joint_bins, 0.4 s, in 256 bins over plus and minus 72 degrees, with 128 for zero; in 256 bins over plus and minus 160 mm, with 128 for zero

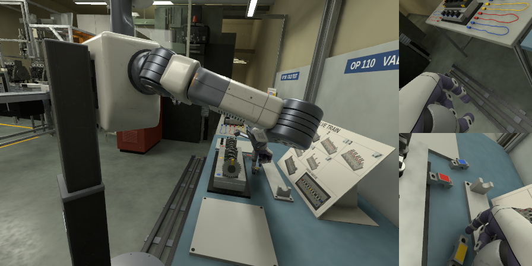R joints 61 58 -88 102 39 -45 54, 566 -265 888, 0 0 -100, 99 16 0, 46, tips 15 6 124, 15 89 125, 7 44 74, -10 40 66, -21 39 59. L joints 75 78 -70 110 60 -72 52, 545 420 1103, 0 0 -100, -95 -30 0, 0, tips 16 -48 121, 21 -80 125, 6 -43 74, -10 -40 66, -22 -39 59. Torso joints 781. Base. Camera -187 -659 1270, 65 71 -28, 75 -66 7

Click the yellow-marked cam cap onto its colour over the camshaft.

127 127 128 126 127 129 129 91 128 130 128 128 122 128 128 128 128 128 128 128 128 128 128 128 128 128 128 128 128 128 0 128 128 128 128 128 128 128 128 128 128 128 128 128 128 128 128 128 128 128
